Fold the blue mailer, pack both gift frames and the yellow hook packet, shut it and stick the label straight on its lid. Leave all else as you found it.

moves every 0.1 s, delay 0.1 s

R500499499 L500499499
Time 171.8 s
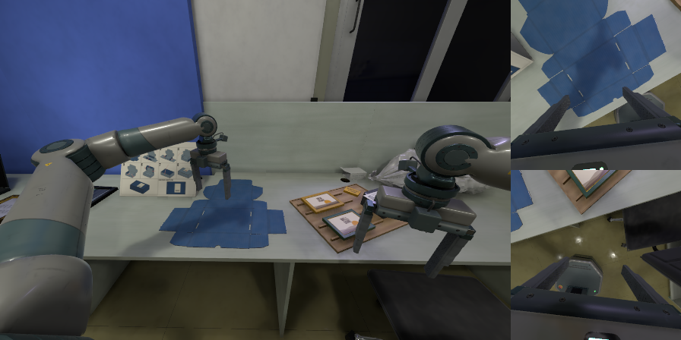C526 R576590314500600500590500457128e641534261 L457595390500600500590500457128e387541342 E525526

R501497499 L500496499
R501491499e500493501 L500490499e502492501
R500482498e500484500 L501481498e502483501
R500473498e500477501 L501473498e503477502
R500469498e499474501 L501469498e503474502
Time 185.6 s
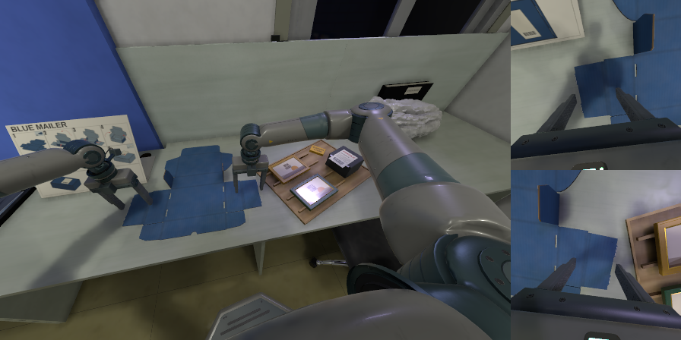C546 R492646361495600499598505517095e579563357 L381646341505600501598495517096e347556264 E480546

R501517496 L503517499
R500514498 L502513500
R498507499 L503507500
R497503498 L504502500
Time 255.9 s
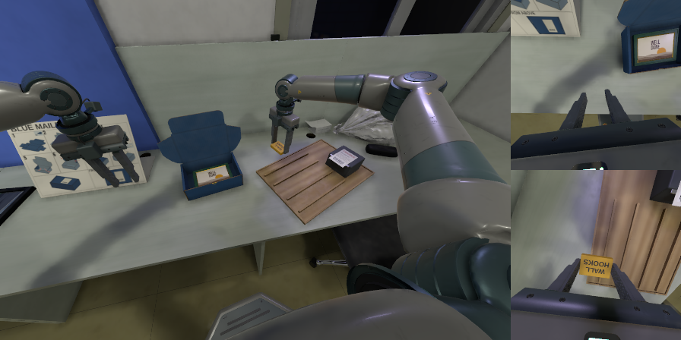C546 R523623403500600501556501417074e591542353 L399601334500600500593500536044e349533264 E480546

R424501465500514500500e446496514
R423501468500512501500e440500513
R422502471500509501500e437501510
R421502474
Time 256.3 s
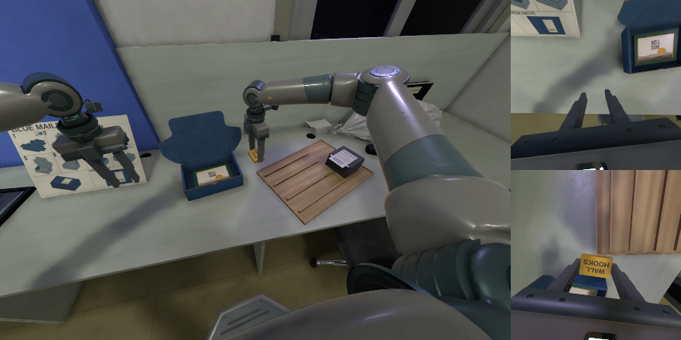C546 R499624392501600500542500409074e573541358 L399601334500600500593500536044e349534264 E480546

R421503476500503501500
R420504478
R420504479
R435502483
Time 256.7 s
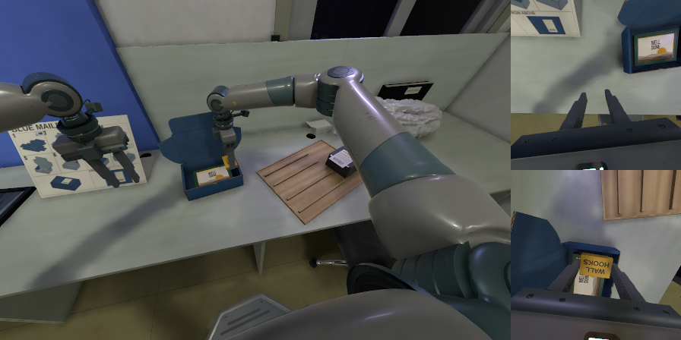C546 R467626382501600500535500406074e548542360 L399601334500600500593500536044e349534264 E480546

R462501489
hold
hold
hold
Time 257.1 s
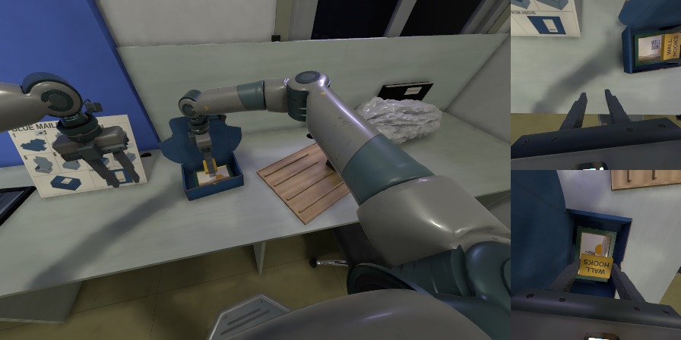C546 R451627378501600500535500406074e533544358 L399602334500600500593500536044e350534264 E480546

hold
hold
hold
R502499500
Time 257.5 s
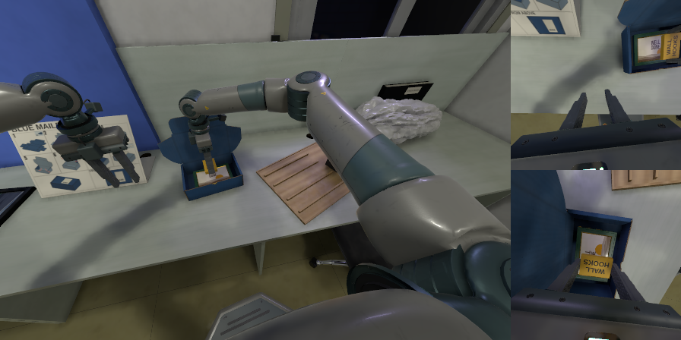C546 R450626378500600500535500406074e532544358 L399601334500600500593500536044e350534264 E480546

R503499501
hold
hold
hold
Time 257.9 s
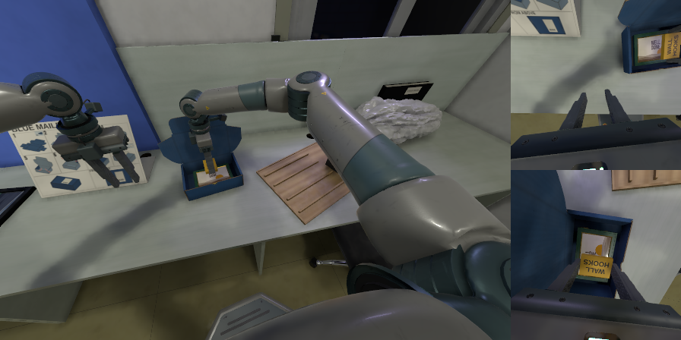C546 R451627378500600500535500406074e533544358 L399601334500600500593500536044e349534264 E480546

R500520502
R499538504500499500500
R499543504
R500532502
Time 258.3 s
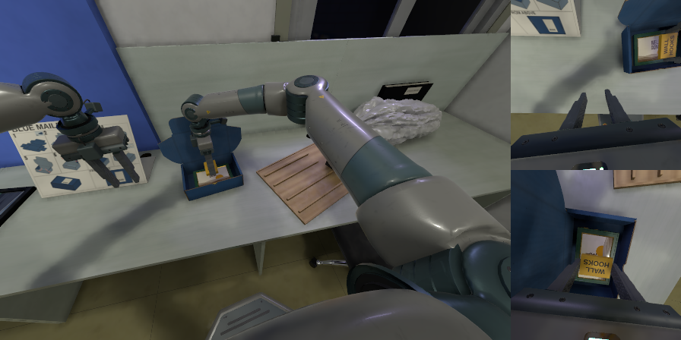C546 R451630379500600500535500406074e532548358 L399601334500600500593500536044e349534265 E480546

R501520500
R502512499
R501506499
hold
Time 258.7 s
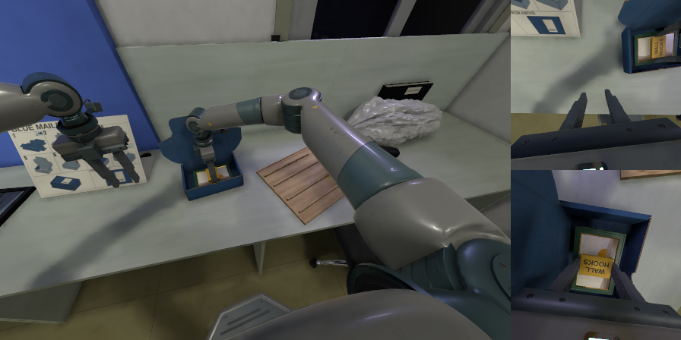C546 R450642379500600500536500407074e530554357 L399601334500600500593500536044e350534264 E480546

hold
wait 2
L502499500
L503499500
hold
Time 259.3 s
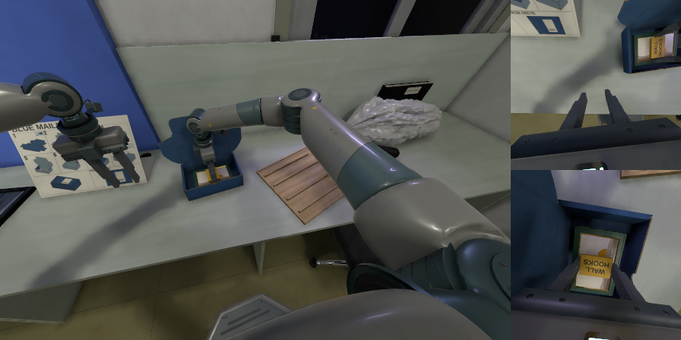C546 R450642380500600500536500407074e530554358 L399601334500600500593500536044e349534265 E480546

L502499500
hold
hold
R501501499500500500513 L503496508499512501497
R501499499 L505493516498525501496
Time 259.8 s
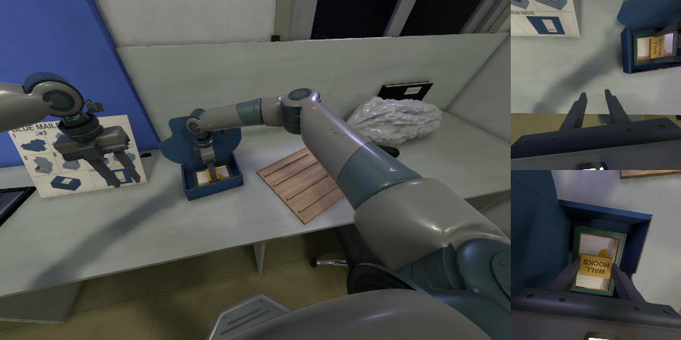C546 R450642380500600500536500407074e530554358 L400601334500600500594500535044e350534265 E480546

R501486500 L506491523497534501500
R501470500 L507491524496536501500
R501459499e501475500 L507491523496536501500e521497528
R505455499500500500483 L507490523497536501496e521496526
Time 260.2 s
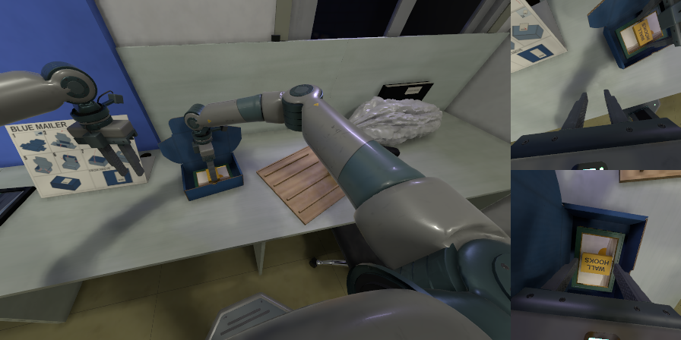C546 R450637379500600500536500407087e531552357 L401599342499600496600501496040e355534272 E480546

R520449502500500498500 L506490524497536501500e522497526
R538444506500500496477 L506491525497536501500e523498526
R551440509500500495500 L507492528497535501500
R555439510500500495486 L507492532497534501500
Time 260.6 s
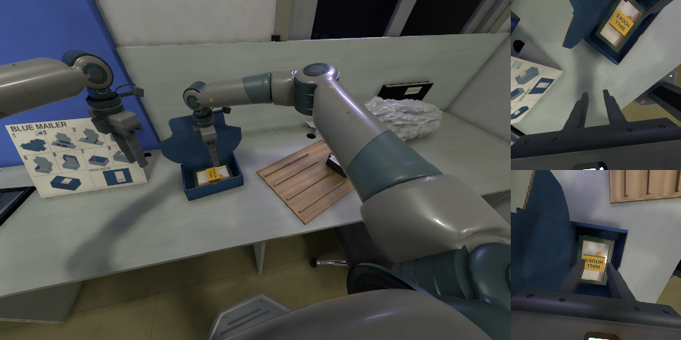C546 R456621381502600500536500407052e536540358 L403596350496600493591501458036e362532281 E480546

R553441513501500495500 L507493537498531501500
R547447519501500494496 L506494542498529501500
R533459534500500494500 L505495547498527501500
R520472550500500495500 L505496550498525501500
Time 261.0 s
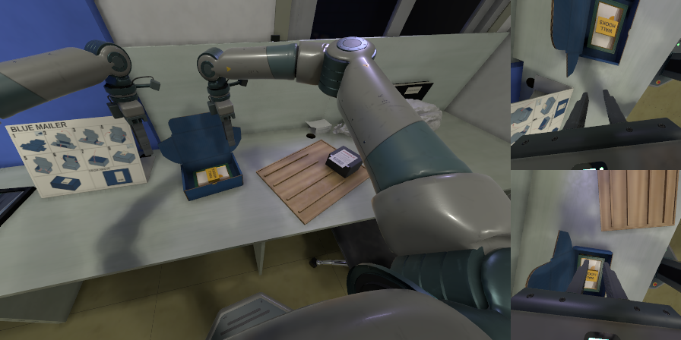C546 R476599387509600502536499407034e550528357 L405593365492599491564498424036e372532292 E480546

R508484558500500496500 L504497547499522501500
R501491558501500497500 L504497542499519501500
R498499551501500497500 L503501535500516501500
R497517531 L504517522500511501500e533511518
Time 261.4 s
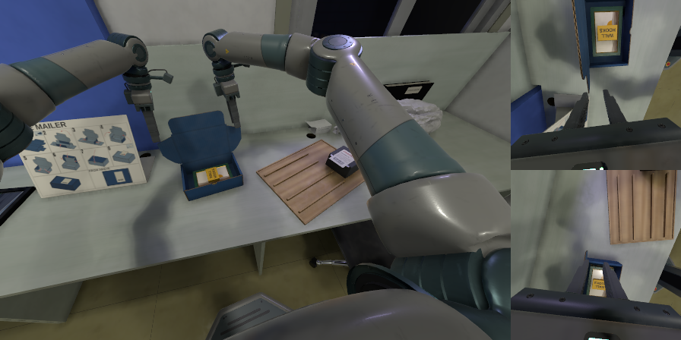C546 R479593407513599501536496407034e542527356 L407593381490599491542496409036e390533303 E480546

R497534512 L504534509e514518509
R498541500 L503540501
R499535498 L502534498
R500521498 L501520498
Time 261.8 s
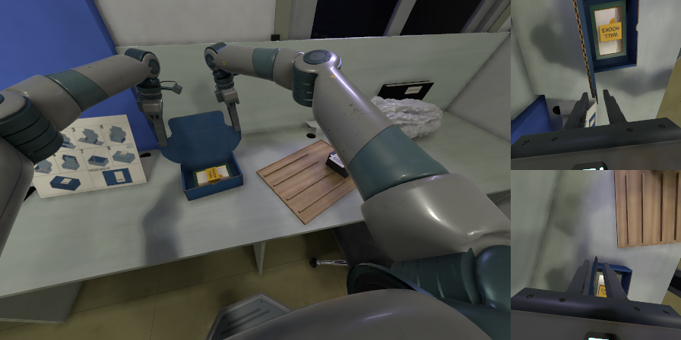C546 R478604412515599501536496407034e534533356 L408603385488599491535496407036e396537308 E480546

hold
hold
hold
hold
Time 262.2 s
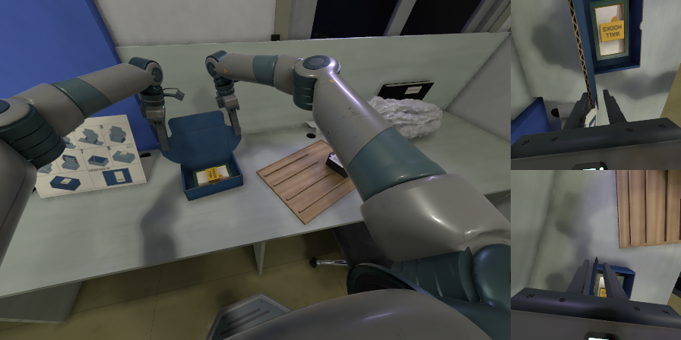C546 R478607412514599502536496407034e535536357 L408607385488599492535496407036e395540308 E480546

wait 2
R500499498 L499499498
hold
R500499498
L500499498
hold
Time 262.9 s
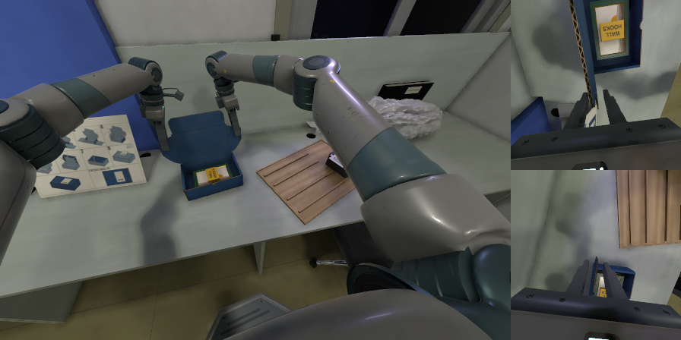C546 R478608412514599502536496407034e535536357 L408607385488599492535496407036e395540308 E480546

hold
R500499498500500500466 L500499498500500500464
hold
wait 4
R501499498500503500500 L501499497500497500500
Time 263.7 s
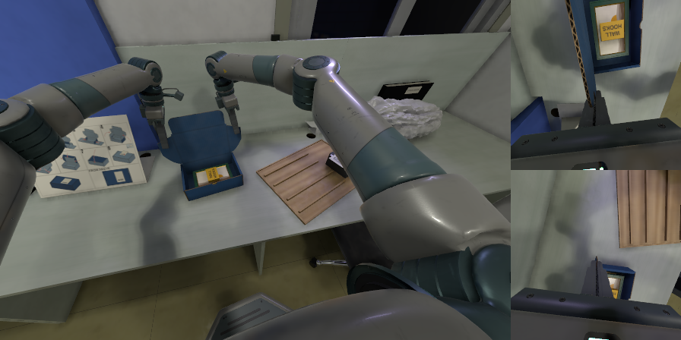C546 R477608412514599502536496407002e534536357 L408607385488599492535496407002e395540307 E480546

R502499493500515499500 L503498494500485500500
R503499488501529499500 L506498489500471501500
R502499482502542500500e502497500 L510498485502458501500
R501499478504551501500 L514499482504449502500
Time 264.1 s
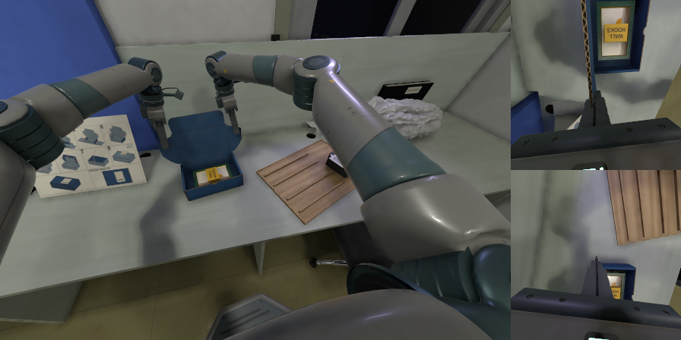C546 R478608410515599500521497402002e535536357 L408607384489599490550497413002e395540307 E480546

R498500476505556502500 L518500482505444502500e488499494
R495501475505558503500 L521500485506442501500e487499492
R492501476504559504500 L522501488506442500500e488499492
R490502477505558506500 L523502490508443499500e485501491
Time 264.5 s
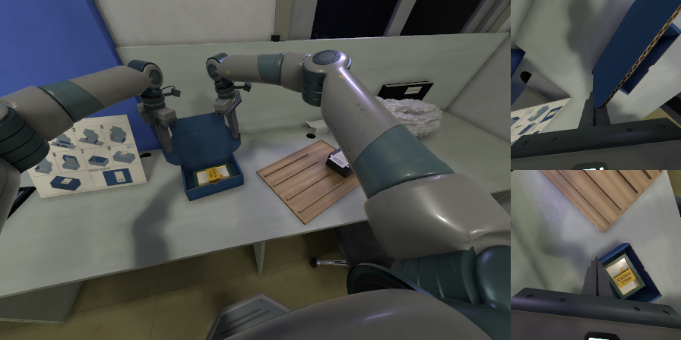C546 R478608404513599497466502406002e541533358 L413608379492599489588502453002e389540305 E480546

R489503478506555508500 L523503491511445498500e481500489
R490505480509550510500 L522505492514450498500
R496508480514535512500 L518509488519465500500
R502512480520519512500 L513513484524481504500
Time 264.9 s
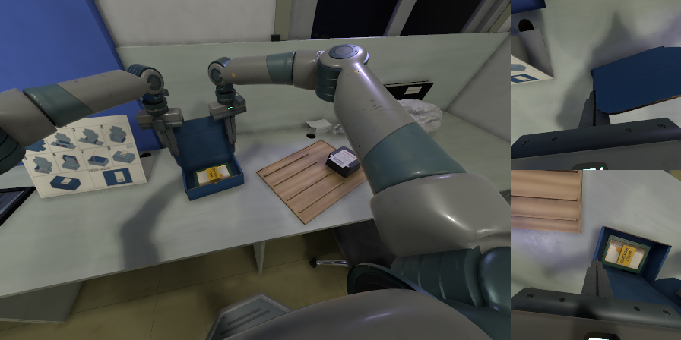C546 R474609396501600501410501457002e550531358 L421609375498600500596502528002e382539300 E480546

R507517479526507511500 L510517480527493508500
R509520478528502511500 L508521478529498510500
R508523480529501511500 L507524479529500511500
R507524483528501510500 L505525482529500511500
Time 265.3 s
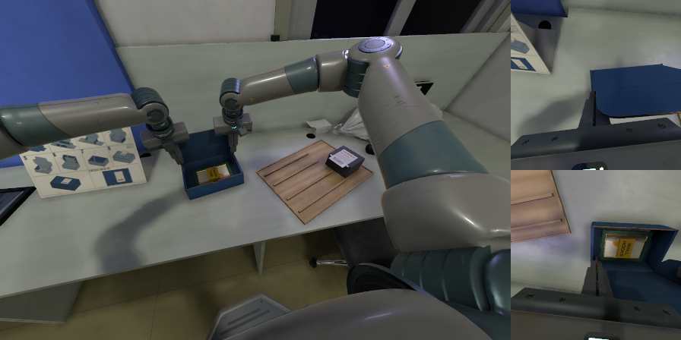C546 R475615389487594530404496471002e565528357 L425614370489594531590497543002e371539292 E480546

R505524486526501510500 L504525486527500510500
R504521489523501509500e500535505 L503522489524500508500e499530503
R502513494515501506500 L502515493516499505500
R500505497 L501507496508499502520
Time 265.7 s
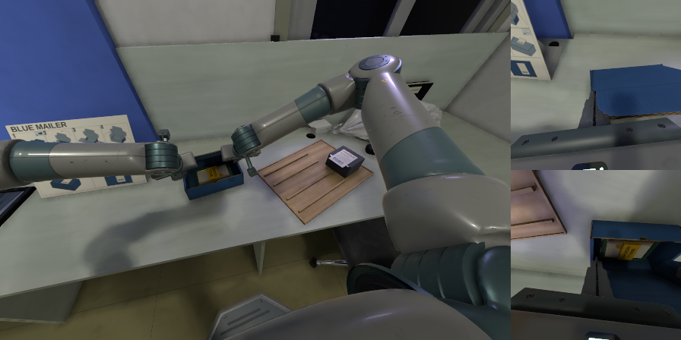C546 R477624383476576560405494469002e569538358 L427623364478577560591494541002e368548290 E480546

hold
hold
hold
L500497497
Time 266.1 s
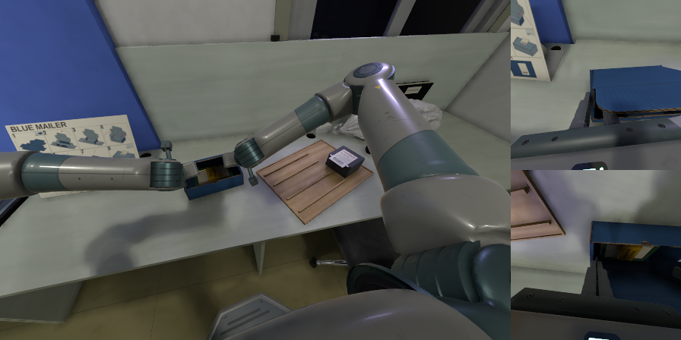C546 R477626383474573563405493469002e569540358 L428625364476572565591493541022e368551291 E480546

L505486484
L507475470
L492473461e483482483
L473477461499502500521
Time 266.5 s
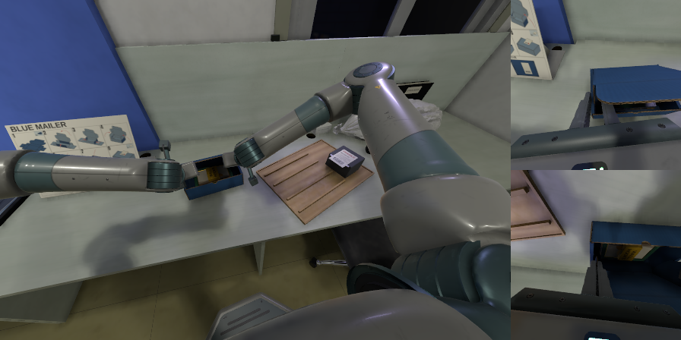C546 R477625383474573563405493469002e569540358 L429622361476572565591493541022e368549290 E480546

L467475472493513501500
L473470483486525503500
L484464493482533504530
L498466501481535503500e488448466
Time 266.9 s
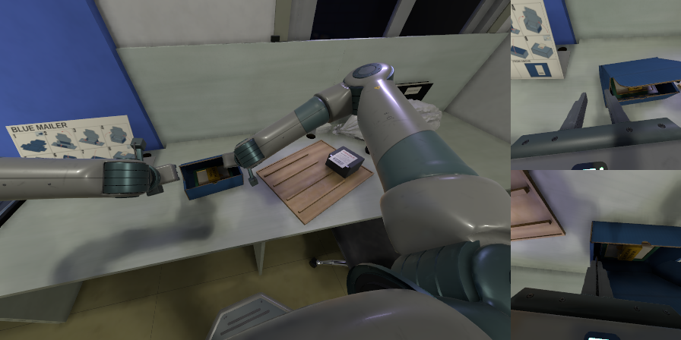C546 R477626383474573563405493469002e569540359 L420613349484576563596497528043e355540275 E480546

L510471507481536502500e503454486
L517475512481536503527
L523479514481537503500
L527482516481537503500e526495534
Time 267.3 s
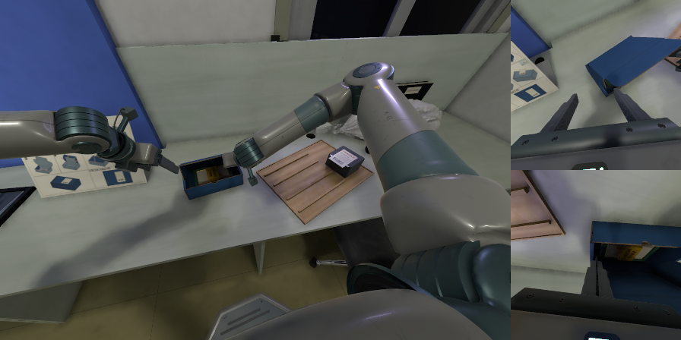C546 R477625383475573564405494469002e569540359 L421602351504589545599503485100e354523267 E480546

L533486517480540503508e532516548
L541493519477544504500e548525564
L548500519475547504500e567524573
L550505519476546504500e581520573
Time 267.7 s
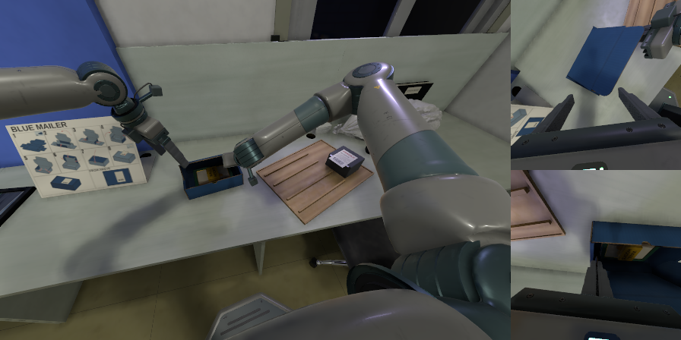C546 R477626383475573563405494469002e569540359 L431597357516597516580497440108e365524282 E480546

L548507519478543504500e590520566
L537513513482533502500e578521550
L523524503487519500500
L509530496491507498500
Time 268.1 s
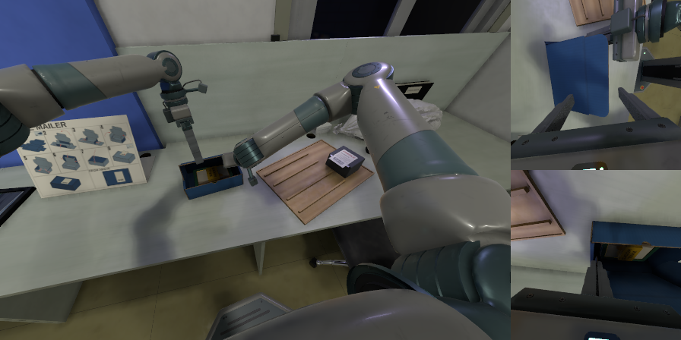C546 R477626383475573564405494469002e568540358 L446599363512598483544480413108e394531306 E480546

L501529492493502497500
L500520494495500498500
L501510496497500499500
hold
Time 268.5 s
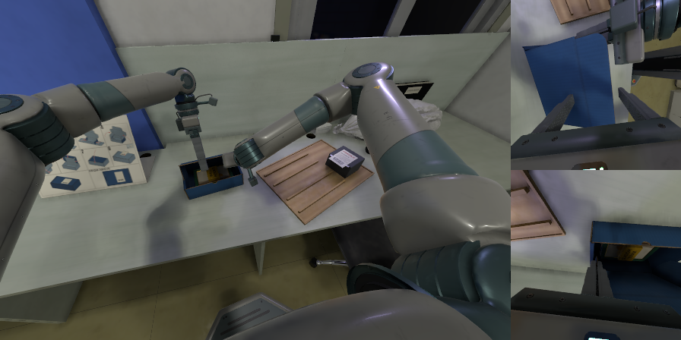C546 R477626383475573564405494470002e568540358 L451609363512594469533467412108e400540310 E480546

hold
hold
hold
hold
R500497499501500501520
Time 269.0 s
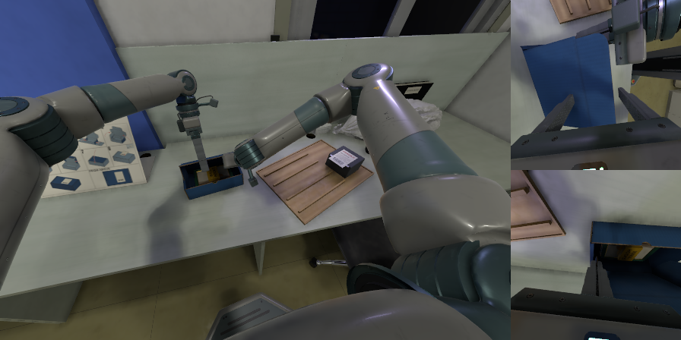C546 R477626383475573564405494469002e568541358 L451610363512594469534466412108e400540310 E480546

hold
R500499498
L499500498
R503493490
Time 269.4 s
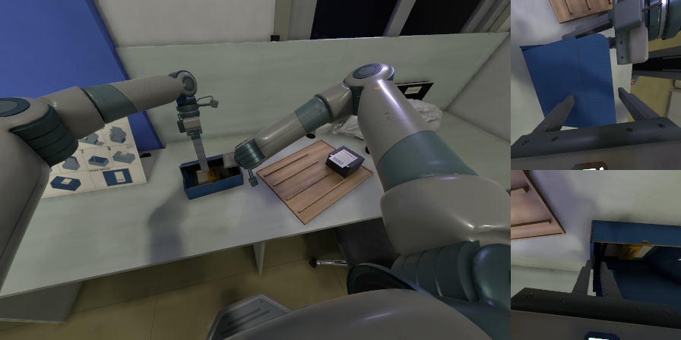C546 R477625383474572564405493469022e569541358 L451610363512594468533466412108e400540310 E480546

R508480476
R522473471e516483494
R540475481e537483489
R544482498499493497489
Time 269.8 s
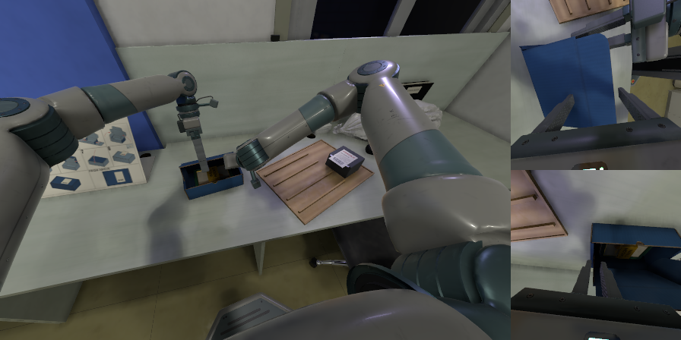C546 R479622378474572564405493469022e571538357 L451610362512594468533466412108e400541310 E480546

R533487512497480492500
R517490519495469487495e547470478
R507491520495465486500e531464480
R501491518496468488500e511461485
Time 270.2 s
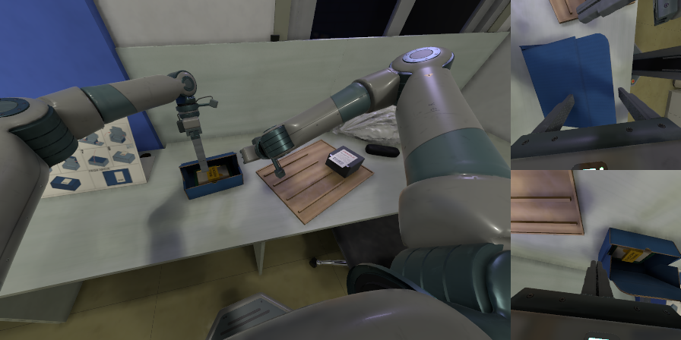C546 R492616379468576557413499451002e590530351 L450610362512594468534466412108e399540310 E480546

R501492516496471490500e499462488
R501493514497473491500e491464491
R501494515497474491495e485469494
R499496515497475491500e484482500
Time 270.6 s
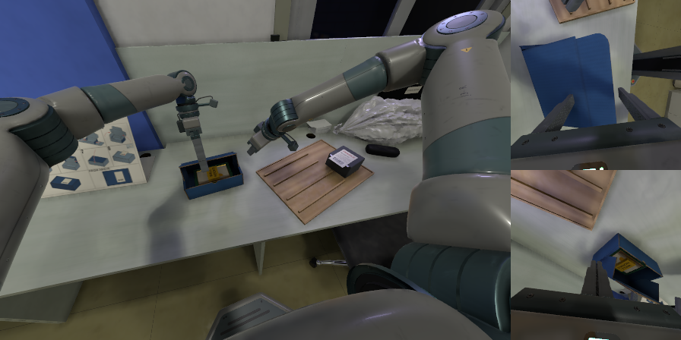C546 R493613385461584539437506423002e593516346 L451610362512594468533466412108e400540310 E480546

R497497516497476491500e488502506
R497499515497477491500e494521511
R497500514497476491500e496532513
R496501516497474491500e490540517
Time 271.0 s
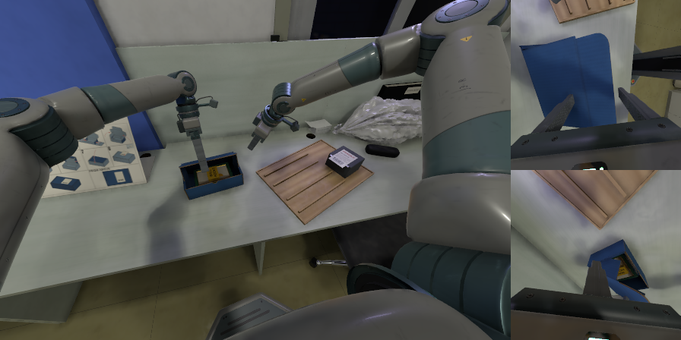C546 R493612392461589524463509407000e590514346 L451610362512594468533466412108e400541310 E480546

R492503521497469490500e479547521
R487505526496465489500e464551524
R479509528495465491500e446549525
R469513529495468495500
